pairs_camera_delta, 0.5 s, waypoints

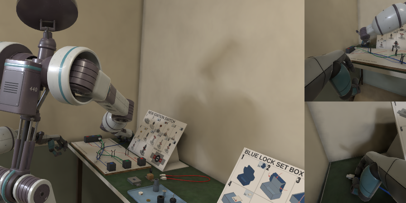R -184 292 2254, 1 70 72, 100 -3 2, 4, tips 25 41 132, 26 78 136, 9 54 91. L -550 318 1908, 51 84 18, -33 39 -86, 10, tips 24 -37 134, 26 -79 135, 8 -54 93. Base. Camera 1481, 6 -98 -17

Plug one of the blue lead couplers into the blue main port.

R: position x=-1 y=+2 z=+10 rotation rx=+0.0 ry=+0.0 rz=+0.0 grip=+7 thumb thumb_x=-2 thumb_y=-6 thumb_z=+2 index index_x=+0 index_y=+1 index_z=+0 middle middle_x=+0 middle_y=+0 middle_z=+1 | L: position x=+0 y=+0 z=+0 thumb thumb_x=+0 thumb_y=-1 thumb_z=-1 index index_x=+0 index_y=+0 index_z=+0 middle middle_x=+0 middle_y=+0 middle_z=-1 | base forward=+0 left=+0 turn_left=+0.1
